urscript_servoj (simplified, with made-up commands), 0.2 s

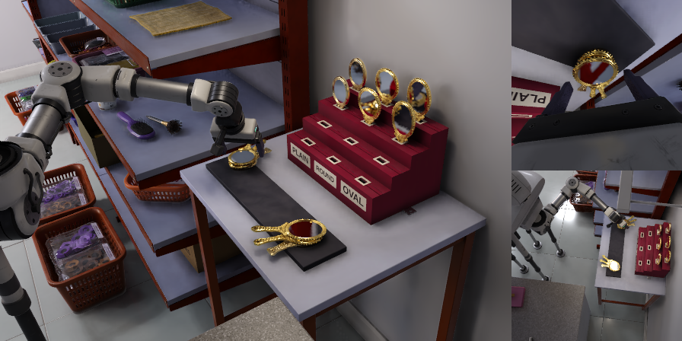R joints -79 105 98 101 104 78 91, 735 333 54, 21 40 -89, -89 46 0, 94. Torso joints 543. Base. Camera 561 -805 738, 15 82 -55, 97 -23 -8
servoj([-1.3718, 1.8296, 1.7098, 1.7667, 1.8161, 1.3538, 1.5958])
rq_move(37)
set_torso([0.543])
set_base([0.000, 0.000, 0.0000])

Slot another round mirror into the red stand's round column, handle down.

servoj([-1.3700, 1.8229, 1.7196, 1.7682, 1.8259, 1.3471, 1.5898])
set_base([0.000, 0.000, -0.0001])
